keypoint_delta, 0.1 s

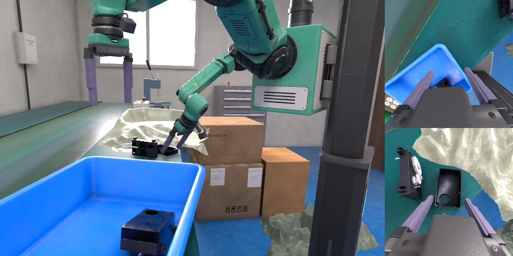R -79 279 961, -44 82 37, 64 0 77, 80. L -187 48 570, 0 100 0, 63 0 78, 80. Camera 302, 0 20 98, 100 -2 0

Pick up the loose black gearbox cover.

R497505502499500501499501501 L500500499501500501501500501
